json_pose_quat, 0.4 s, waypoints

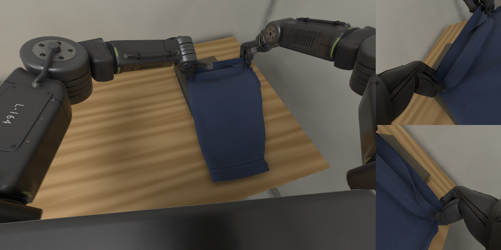R 677 -288 853, -5 -1 -100, 95 32 -5, 0, tips 13 30 104, 19 43 106, 2 43 108, -11 39 102, -23 40 92. L 625 -61 853, 0 0 -100, -98 19 0, 0, tips 16 -35 104, 19 -51 105, 3 -43 107, -11 -39 102, -23 -41 92. Base. Head -5 60. Camera 120 -7 1348, 50 -4 -87, -9 -100 0
{"right": {"position": [0.677, -0.288, 0.853], "rotation": [0.017, -0.582, -0.813, 0.020], "gripper": 0.000, "thumb": [0.013, 0.030, 0.104], "index": [0.019, 0.043, 0.106], "middle": [0.002, 0.043, 0.108], "ring": [-0.011, 0.039, 0.102], "little": [-0.023, 0.040, 0.092]}, "left": {"position": [0.625, -0.061, 0.853], "rotation": [0.001, 0.637, -0.771, 0.000], "gripper": 0.000, "thumb": [0.016, -0.035, 0.104], "index": [0.019, -0.051, 0.105], "middle": [0.003, -0.043, 0.107], "ring": [-0.011, -0.039, 0.102], "little": [-0.023, -0.041, 0.092]}, "base": [0.000, 0.000, 0.000], "head": [-0.087, 1.047]}

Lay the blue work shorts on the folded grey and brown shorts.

{"right": {"position": [0.679, -0.284, 0.842], "rotation": [0.016, -0.581, -0.813, 0.020], "thumb": [0.019, 0.069, 0.080], "index": [0.014, 0.016, 0.091], "middle": [0.005, 0.026, 0.098], "ring": [-0.011, 0.039, 0.103]}, "left": {"position": [0.628, -0.058, 0.847], "rotation": [0.001, 0.638, -0.770, 0.000], "thumb": [0.019, -0.072, 0.079], "index": [0.017, -0.029, 0.095], "middle": [0.005, -0.028, 0.098]}, "head": [-0.089, 1.047]}
